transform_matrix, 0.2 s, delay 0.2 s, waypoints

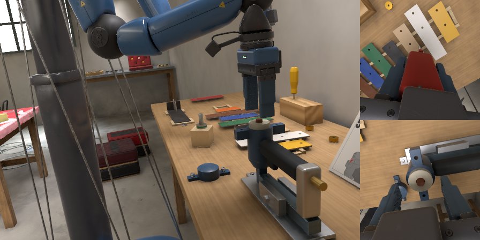R 505 -234 182, 0 0 -100, 37 -93 0, 64. L 543 83 278, 11 -5 -99, -41 -91 0, 46. Base. Camera 483 -848 328, -23 94 -25, 97 21 -11
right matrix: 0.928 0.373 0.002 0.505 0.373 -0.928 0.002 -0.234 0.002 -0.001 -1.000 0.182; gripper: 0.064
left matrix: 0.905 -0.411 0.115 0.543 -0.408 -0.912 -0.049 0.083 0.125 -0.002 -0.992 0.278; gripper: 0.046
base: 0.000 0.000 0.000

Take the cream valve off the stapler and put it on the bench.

right matrix: 0.933 0.360 -0.001 0.506 0.360 -0.933 0.001 -0.235 0.000 -0.001 -1.000 0.155
left matrix: 0.907 -0.410 0.099 0.543 -0.408 -0.912 -0.045 0.083 0.109 0.000 -0.994 0.279; gripper: 0.036
